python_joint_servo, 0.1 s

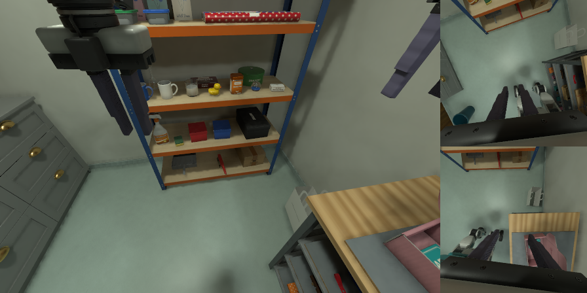R joints 140 50 -112 77 -63 114 -153, 440 -360 401, 0 0 -100, 0 -100 0, 80. L joints 123 38 -93 96 -62 104 -118, 422 169 330, 0 0 -100, 0 -100 0, 30. Torso joints 365. Base. Head 0 42. Camera 154 0 520, 74 0 -67, 0 -100 0
right.servo_j([2.450, 0.873, -1.951, 1.351, -1.097, 1.996, -2.665])
right.gripper.move(0.080)
left.servo_j([2.142, 0.655, -1.618, 1.680, -1.084, 1.817, -2.066])
left.gripper.move(0.030)
torso.move(0.365)
base.move(0.000, 0.000, 0.000)
head.move(-0.001, 0.735)

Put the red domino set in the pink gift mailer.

right.servo_j([2.451, 0.875, -1.950, 1.353, -1.098, 1.996, -2.665])
left.servo_j([2.143, 0.655, -1.617, 1.682, -1.084, 1.817, -2.065])
base.move(-0.031, 0.000, 0.020)
